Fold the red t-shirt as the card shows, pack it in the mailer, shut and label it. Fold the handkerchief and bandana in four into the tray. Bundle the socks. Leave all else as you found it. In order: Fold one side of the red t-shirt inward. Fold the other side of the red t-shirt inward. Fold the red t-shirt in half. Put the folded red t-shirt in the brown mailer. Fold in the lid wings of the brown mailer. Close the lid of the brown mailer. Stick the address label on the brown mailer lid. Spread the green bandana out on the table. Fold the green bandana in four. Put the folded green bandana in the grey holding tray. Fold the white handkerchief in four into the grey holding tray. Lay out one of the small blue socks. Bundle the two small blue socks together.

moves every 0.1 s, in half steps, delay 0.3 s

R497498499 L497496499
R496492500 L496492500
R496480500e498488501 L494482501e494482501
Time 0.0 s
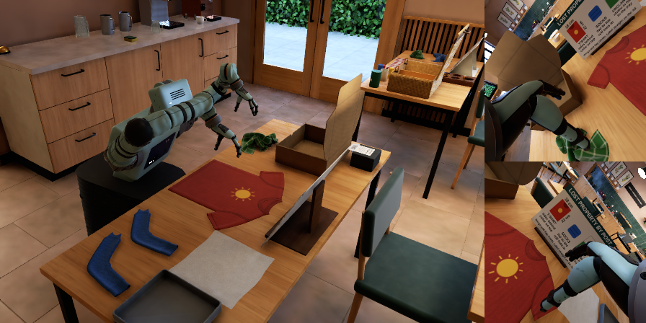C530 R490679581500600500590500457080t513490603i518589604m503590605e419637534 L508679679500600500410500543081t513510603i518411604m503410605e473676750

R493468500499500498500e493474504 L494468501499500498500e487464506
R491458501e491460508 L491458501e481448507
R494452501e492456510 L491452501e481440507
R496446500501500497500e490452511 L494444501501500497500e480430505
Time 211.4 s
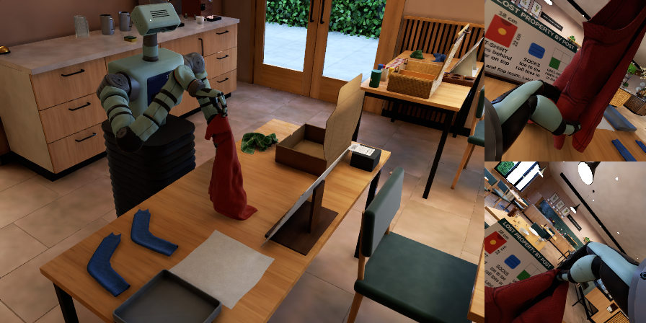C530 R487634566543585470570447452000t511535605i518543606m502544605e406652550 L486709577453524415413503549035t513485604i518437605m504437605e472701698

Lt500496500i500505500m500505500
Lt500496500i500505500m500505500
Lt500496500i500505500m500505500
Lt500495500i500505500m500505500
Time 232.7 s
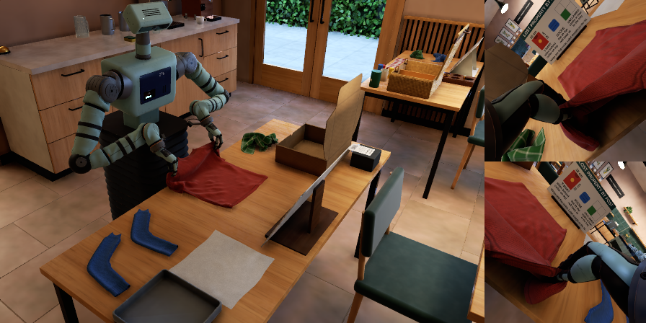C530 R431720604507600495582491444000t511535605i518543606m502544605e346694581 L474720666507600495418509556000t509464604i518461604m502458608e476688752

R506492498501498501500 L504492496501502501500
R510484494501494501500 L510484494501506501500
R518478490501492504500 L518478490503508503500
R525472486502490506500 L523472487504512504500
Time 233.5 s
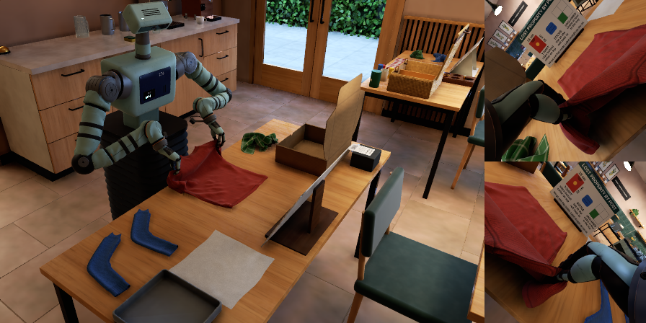C530 R437714601504600498587496451000t511536605i518543606m502544605e353692576 L480714663503600497423504564000t509464604i518461604m502457608e483683749

R534466481503482503500 L531466481503518503500
R534466481501482501500 L534466481500518500500
R532468479500480500500 L534466481500520500500
R534468481501480499500 L534468481500520500500
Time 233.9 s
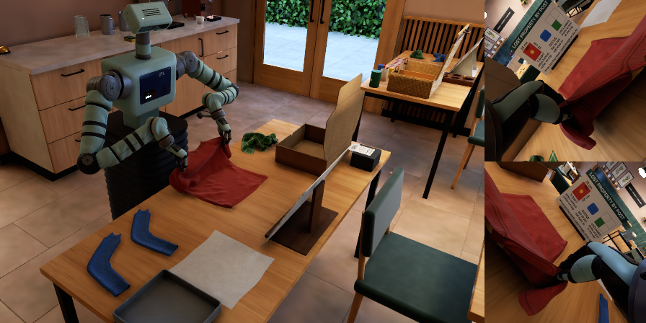C530 R444708597500600500592500462000t511536605i518543606m502544605e362685568 L486708659500600500431500573000t509463604i518461604m502457608e492674746

R534468481500480500500 L534468481500522500500
R534468478499478499500 L534468481500522500500
R534470478499476499500 L535470479497522500500
R534470478500478500500 L535470479497524500500
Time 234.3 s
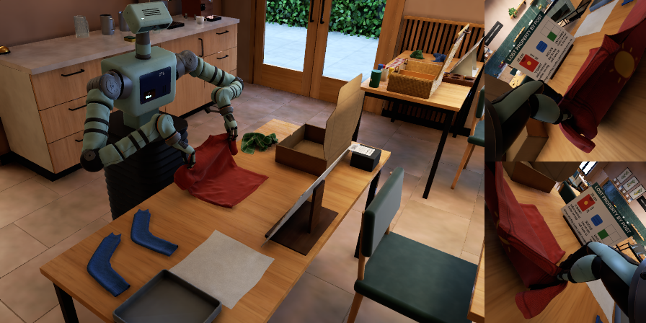C530 R452701592499600500597501476000t511536605i518543606m502544605e368679563 L494701654500600501443499582000t509463604i518461604m502457608e497667745

R535470479501478499500 L537470478500524500500
R535472479501478499500 L537472478500522500500
R535476477499478499500 L535476477499522499500
R536476474499478499500 L535476477499522499500
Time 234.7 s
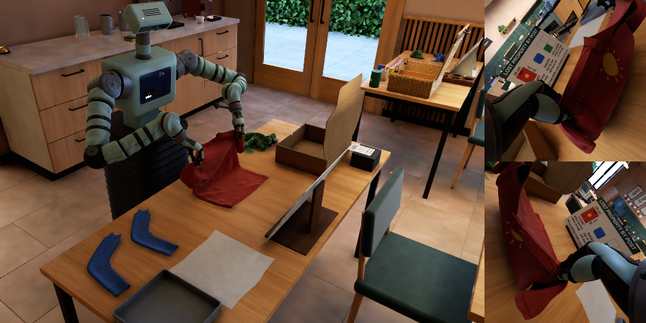C530 R460695587500600500600500494000t511536605i518543606m502544605e373673559 L502695649500600500459500591000t509463604i518461604m502457608e501661743

R536478474500478500500 L535478477500520500500
R536480474500480500500 L537480475500520500500
R537482475499480499500 L537482475500520500500
R537482475499480499500 L537482475499520499500
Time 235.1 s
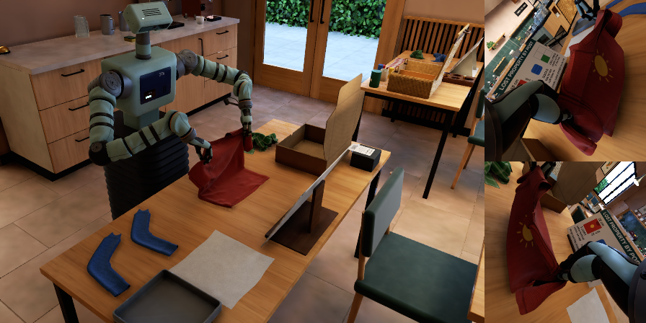C530 R468690582500600500599500511000t511537605i518543606m502544605e380669558 L511690644500600500475500597000t509463604i518461604m502457608e504657738

R534484475500482500500 L535484477499520499500
R530486479500484500500 L530486479500516500500
R524488484499488499500 L522488483500512500500
R515492490499492499500 L515492490499508499500
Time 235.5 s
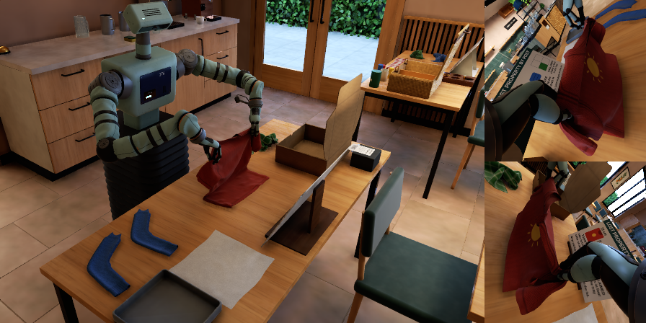C530 R477687576500600500596500527000t511537605i518543606m502544605e388665558 L520687637500600500490500600000t509463604i518461604m502457608e506656730

R506494495 L507494496499504499500
hold
hold
hold
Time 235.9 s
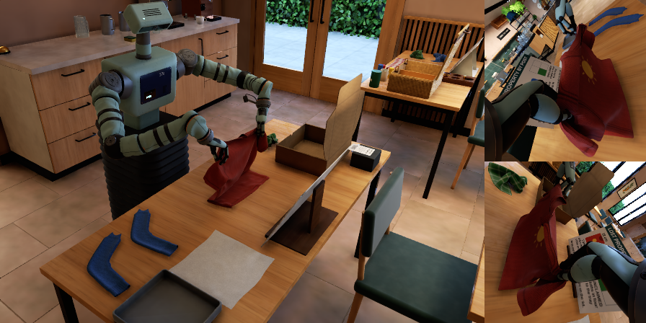C530 R482685572500600500594500535000t511537605i518543606m502544605e392663559 L525685634500600500499500600000t509463604i518461604m502457608e506655726

hold
hold
hold
hold
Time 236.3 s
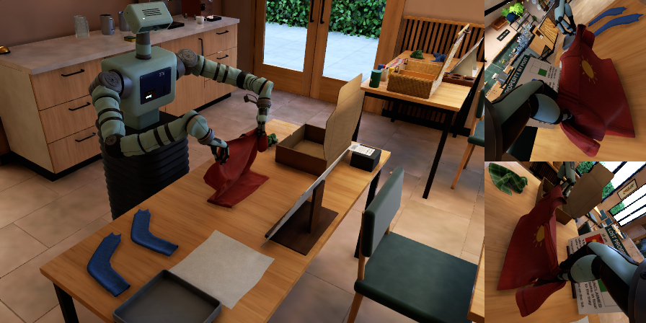C530 R482685572500600500594500534000t511537605i518543606m502544605e392663559 L525685634500600500499500600000t509463604i518461604m502457608e506655726

hold
hold
hold
hold
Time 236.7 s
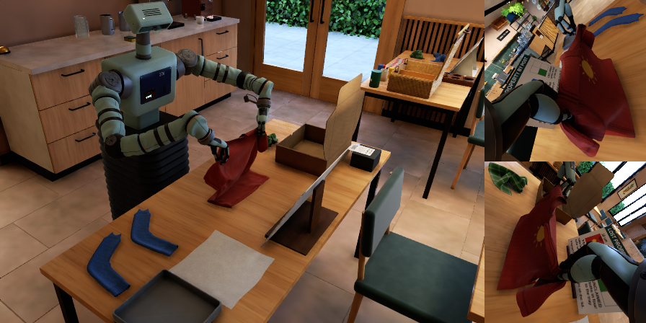C530 R482685572500600500594500534000t511537605i518543606m502544605e392663559 L525685634500600500499500600000t509463604i518461604m502457608e506655726

hold
R499490499499498499500 L500488500499502499500
R503480497499498496500e508500503 L503478497497500497500
R504468496498500494500 L504468496496500496500
R506462495495500494500 L507460496496500493500
R509456492493500493500 L510454494495500491500
R510452491494500490500 L512452492494502490500
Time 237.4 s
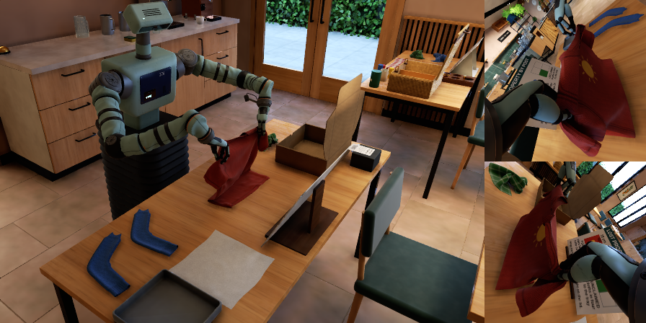C530 R483682572502600499594498535000t511537605i518543606m502544605e393663558 L526682633502600498499502600000t509463604i518461604m502457608e507654726

R510450491492500488500 L512450492492502488500
R510450491492500488500 L512450492492500488500
R512450492492498488500 L512448492492500488500
R512450492492498488500 L512450492491500490500
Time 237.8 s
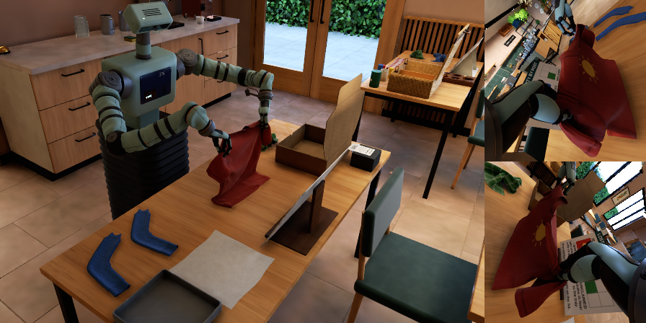C530 R486673569508599494593494535000t511537605i518543606m502544605e394658557 L528673631509599494500506600000t509463604i518461604m502457608e508649725

R512452489492500488500 L513452491491500490500
R512452489492500488500 L513450491492500488500
R513448491491500487500 L513448491491500487500
R513446491491500487500e517488504 L513446491491500487500
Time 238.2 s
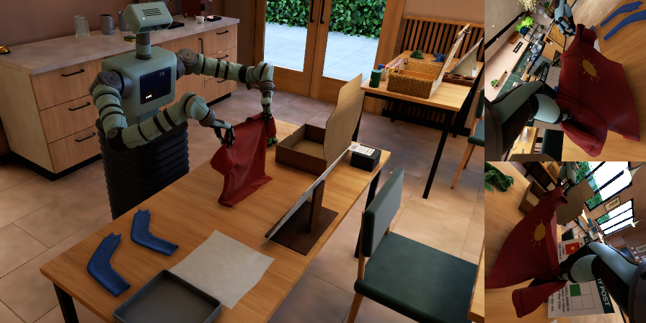C530 R489663567517598488592488536000t511537605i518543606m502544605e396654557 L532662629517598488500512599000t509463604i518461604m502457608e509646724

R513444491490500485500 L513446491491500487500
R513446491490500485500 L515446492490500485500
R515452490490500485500 L515450492490500482500
R516458488490500485500 L516458488490500482500
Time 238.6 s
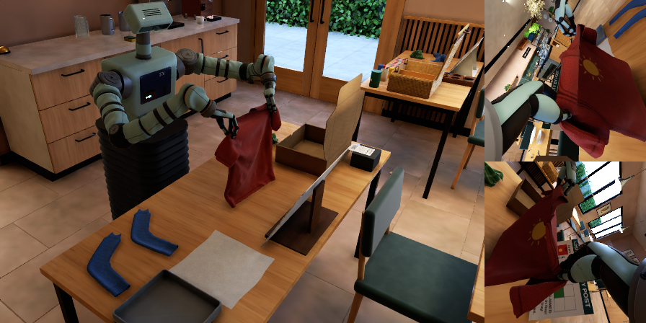C530 R493652564527595482591482537000t511537605i518543606m502544605e399651557 L536651626526595482502518598000t509463604i518461605m502457608e510642722

R519468486488500484500 L519470486490500485500
R522480483488500484500 L525478483488500484500
R528486478490500482500 L531484478487500482500
R536486474488500481500 L535488477488500484500
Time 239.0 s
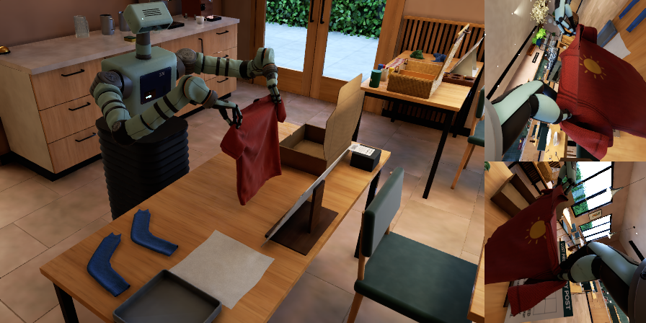C530 R498642562537589475588474539000t511537605i518543606m502544605e402648557 L540642623537589475504526597000t509462603i518461605m502457608e510640720

R540490473487500482500 L538490474490500482500
R540492473487500482500 L540492473488500481500
R539494471487502482500 L540494473487500482500
R538498474488502484500 L538496474488500484500
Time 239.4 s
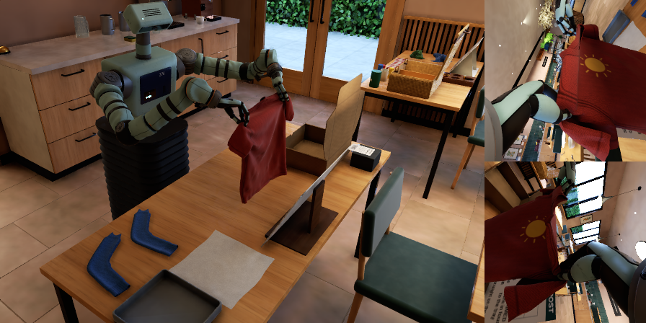C530 R507639555549580467584466542000t511537605i518543606m502544605e405650560 L550638617549581466509534594000t509462603i518461605m502457608e510643715

R538498474488500484500 L538500474490500482500
R537500475490500485500 L537500475488500484500
R533502476491500487500 L533500476491498487500
R530500479492500488500 L530502479492498488500
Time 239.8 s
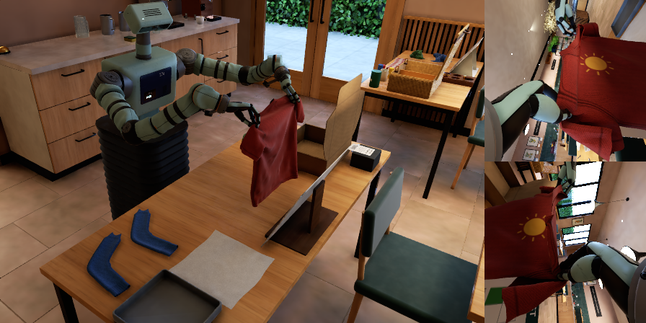C530 R516638549557572461580461545000t511537605i518543606m502544605e410650563 L558638611557572460513540591000t509462603i518461605m502457608e509645708

R522500483494500490500 L524502484494500490500
R513500488496502493500 L515500490496500493500
R504498496 L506498498
R499496501499500499500 L499496501
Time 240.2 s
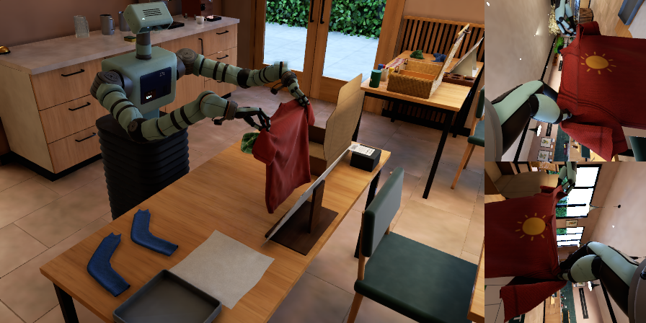C530 R524639544564564457576456548000t511537605i518543606m502544605e414650566 L566639605563564456516544588000t509462603i518461605m502457608e507646703

hold
hold
hold
hold
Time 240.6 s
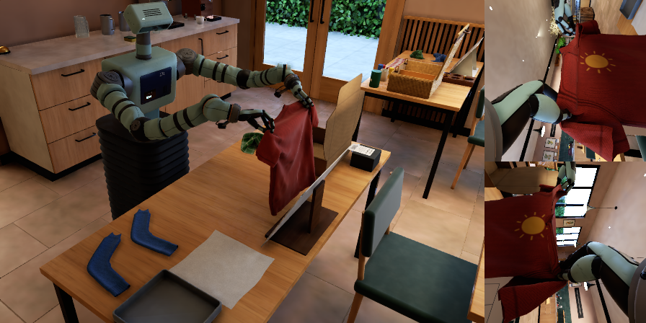C530 R525639542565562455576455548000t511537605i518543606m502544605e415649566 L568639604565562456517545588000t509462603i518461605m502457608e507646702

hold
hold
hold
hold
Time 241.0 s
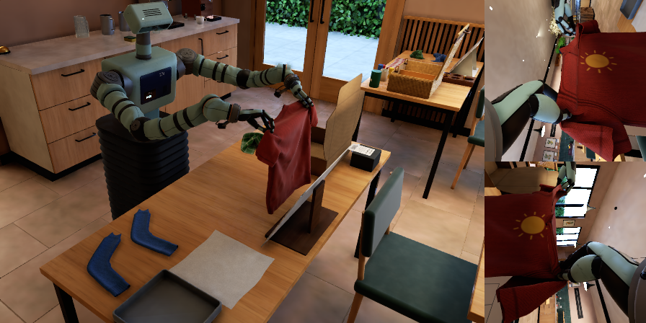C530 R525639542565562455576455548000t511537605i518543606m502544605e415649566 L568639604565562456517545588000t509462603i518461605m502457608e507646702

hold
hold
hold
hold
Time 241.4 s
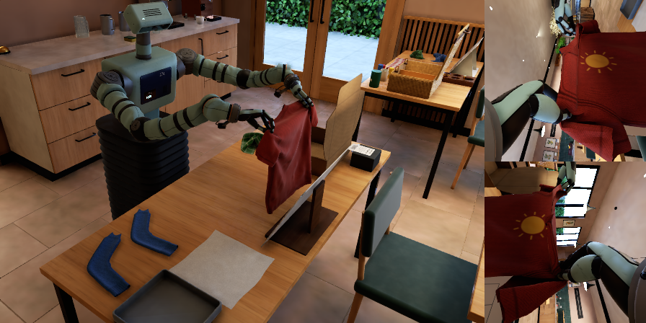C530 R525639542565562455576455548000t511537605i518543606m502544605e415649566 L568639604565562456517545588000t509462603i518461605m502457608e507646702

hold
hold
hold
hold
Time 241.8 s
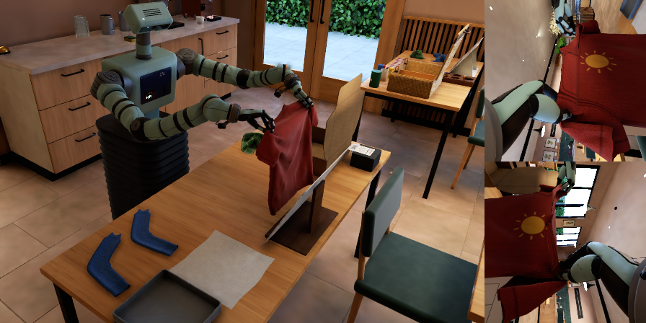C530 R525639542565562455576455548000t511537605i518543606m502544605e415649566 L568639604565562456517545588000t509462603i518461605m502457608e507646702

hold
hold
hold
hold
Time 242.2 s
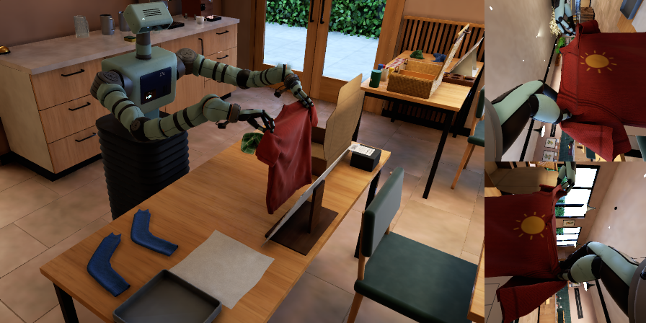C530 R525639542565562455576455548000t511537605i518543606m502544605e415649566 L568639604565562456517545588000t509462603i518461605m502457608e507646702

hold
hold
hold
hold
hold
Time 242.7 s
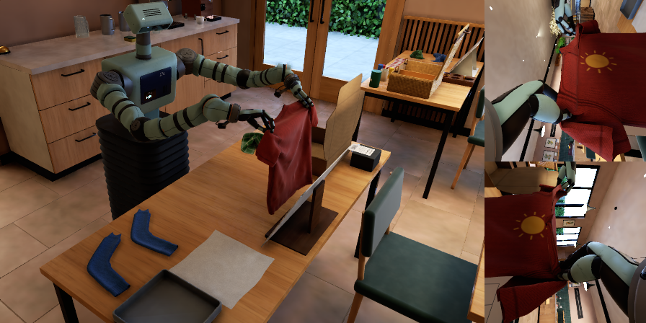C530 R525639542565562455576455548000t511537605i518543606m502544605e415649566 L568639604565562456517545588000t509462603i518461605m502457608e507646702

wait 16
R490502504 L488500505
R481506509501500501500 L481506509501500501500
R474510513504500504500 L474512513501500504500
R468514515505500506500 L468516515502500506500
R466520519505500506500 L466520519505500506500
R465526521505500506500 L463524522505500506500
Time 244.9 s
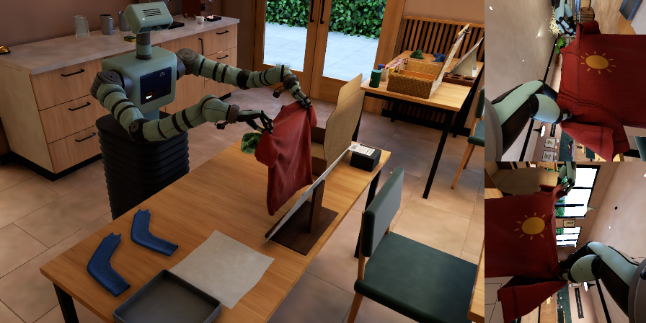C530 R523641543564563456576455547000t511537605i518543606m502544605e412652565 L566641605564563456517545588000t509462603i518461605m502457608e507648704

R465528521504500507500 L465528523504500507500
R466530522502500506500 L466532522504500507500
R467532524504500504500 L469532522504502504500
R468534521505500506500e479532503 L469532522504502504500
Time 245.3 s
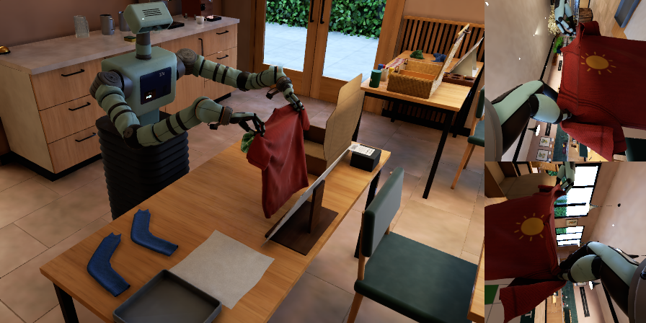C530 R515647548560568458579458545000t511537605i518543606m502544605e406658563 L557647610561568458514543589000t509462603i518461605m502457608e507653711

R468534521504498507500 L469534522505500506500
R469532522504498507500 L469534522505500506500
R469532522504500507500 L470532524505500506500
R469534525505500506500 L470530524504500507500
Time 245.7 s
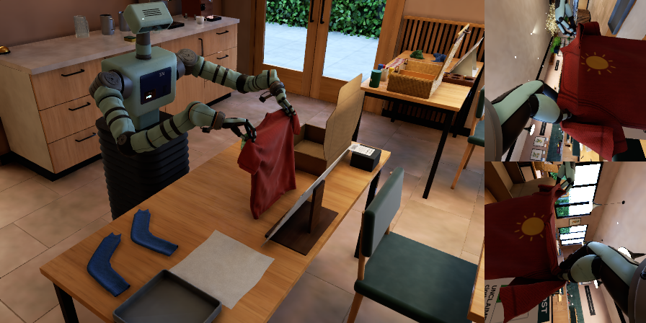C530 R508655553558571460580460544000t511537605i518543606m502544605e400665563 L550655614558571460512540591000t509462603i518461605m502457608e506658717

R472532525504500504500 L470532524504502507500
R470532524502500506500 L472532525505502506500
R470532524504500507500 L472532525505500506500e487524522
R470532524505500506500 L469532525504500507500
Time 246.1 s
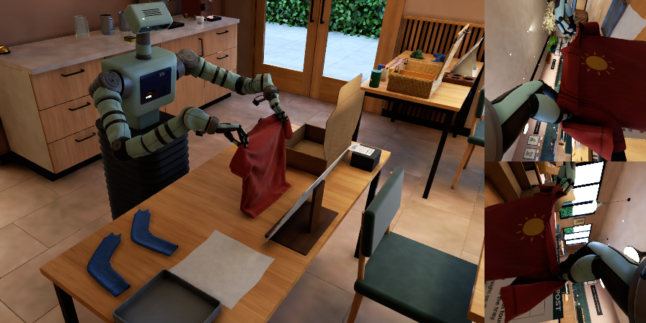C530 R502662557555575463582461543000t511537605i518543606m502544605e394671563 L545662619555575462511538592000t509462603i518461605m502457608e504662723

R469532522505500506500 L469532522504500507500
R468532521504498507500 L468532521505500506500
R469532519504498507500 L468532521505500506500
R469532519505500509500 L470532521505500506500
